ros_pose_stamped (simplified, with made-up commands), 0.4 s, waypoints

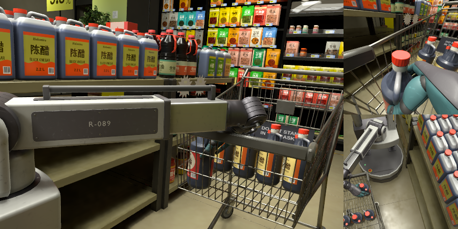R 590 -207 683, -28 49 -83, 91 41 -6, 81, tips 15 1 122, 21 101 120, 4 93 123, -12 94 120, -28 93 103. Camera -180 -579 966, 82 54 -19, 56 -82 7
pose: {position: {x: 0.5903, y: -0.2067, z: 0.6830}, orientation: {x: -0.525, y: -0.799, z: -0.135, w: 0.261}}
gripper: {position: 0.0814}
thumb: {thumb_x: 0.0148, thumb_y: 0.0008, thumb_z: 0.1219}
index: {index_x: 0.0212, index_y: 0.1015, index_z: 0.1197}
middle: {middle_x: 0.0041, middle_y: 0.0931, middle_z: 0.1229}
ring: {ring_x: -0.0124, ring_y: 0.0943, ring_z: 0.1196}
little: {little_x: -0.0280, little_y: 0.0932, little_z: 0.1026}

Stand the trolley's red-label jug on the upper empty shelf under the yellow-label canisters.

pose: {position: {x: 0.5917, y: -0.2079, z: 0.6876}, orientation: {x: -0.525, y: -0.799, z: -0.135, w: 0.261}}
gripper: {position: 0.0689}
thumb: {thumb_x: 0.0152, thumb_y: 0.0156, thumb_z: 0.1214}
index: {index_x: 0.0212, index_y: 0.0948, index_z: 0.1216}
middle: {middle_x: 0.0041, middle_y: 0.0881, middle_z: 0.1229}
ring: {ring_x: -0.0123, ring_y: 0.0917, ring_z: 0.1196}
little: {little_x: -0.0277, little_y: 0.0921, little_z: 0.1035}
